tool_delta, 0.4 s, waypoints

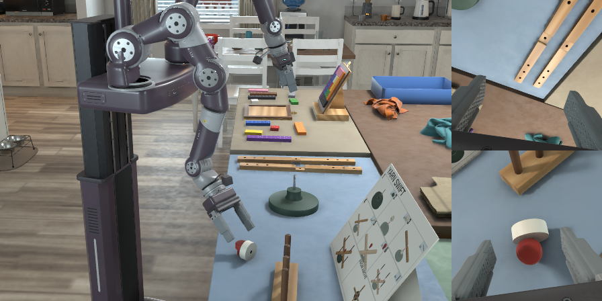R 41 735 1352, 53 70 -47, -67 0 -74, 78. L 228 444 1912, 31 95 6, -19 0 98, 94. Base. Camera 808, 0 34 94, 100 0 0

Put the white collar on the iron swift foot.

R492505551502500498500 L500500500500500500500 B500500500
